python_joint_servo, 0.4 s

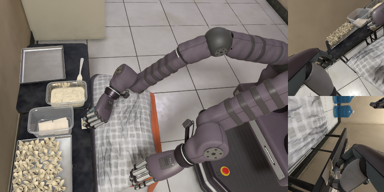R joints -7 70 -28 72 -73 -44 -18, 872 -152 513, 79 -1 -62, 2 100 0, 0, tips 15 29 139, 15 54 140, 7 35 78, -9 32 69, -22 32 61. L joints -47 44 -42 106 -6 7 21, 659 128 620, 0 0 -100, -100 0 0, 114, tips 15 24 137, 21 -109 141, 4 -109 141, -13 -110 136, -28 -111 118. Torso joints 205. Camera 834 358 1360, -21 -57 -79, -97 19 12
right.servo_j([-0.121, 1.223, -0.482, 1.248, -1.279, -0.771, -0.316])
right.gripper.move(0.000)
right.move_thumb(0.015, 0.029, 0.139)
right.move_index(0.015, 0.054, 0.140)
right.move_middle(0.007, 0.035, 0.078)
right.move_ring(-0.009, 0.032, 0.069)
right.move_little(-0.022, 0.032, 0.061)
left.servo_j([-0.826, 0.769, -0.739, 1.849, -0.109, 0.129, 0.371])
left.gripper.move(0.114)
left.move_thumb(0.015, 0.024, 0.137)
left.move_index(0.021, -0.109, 0.141)
left.move_middle(0.004, -0.109, 0.141)
left.move_ring(-0.013, -0.110, 0.136)
left.move_little(-0.028, -0.111, 0.118)
torso.move(0.205)

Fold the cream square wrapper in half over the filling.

right.servo_j([-0.120, 1.223, -0.482, 1.247, -1.277, -0.771, -0.320])
right.gripper.move(0.006)
right.move_thumb(0.015, 0.026, 0.139)
right.move_index(0.015, 0.058, 0.140)
right.move_middle(0.007, 0.035, 0.079)
right.move_ring(-0.009, 0.032, 0.070)
right.move_little(-0.022, 0.032, 0.062)
